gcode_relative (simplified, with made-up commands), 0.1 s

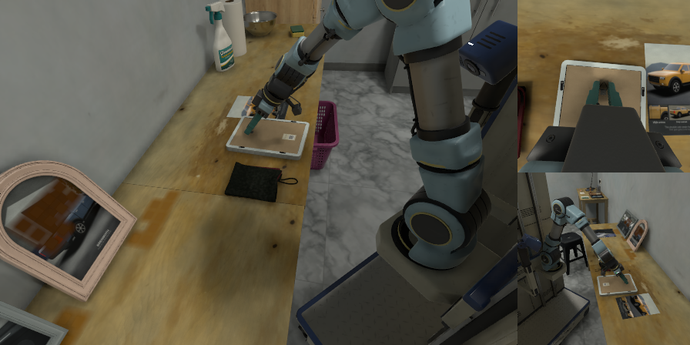R 279 -683 681, 36 -43 -83, -76 -65 1, 15. Camera 620 -26 1205, -34 -63 -70, -84 54 -7

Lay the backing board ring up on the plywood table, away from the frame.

G91 G1 X0.0 Y0.0 Z0.0 A0.0 B0.0 C0.0 S9.4
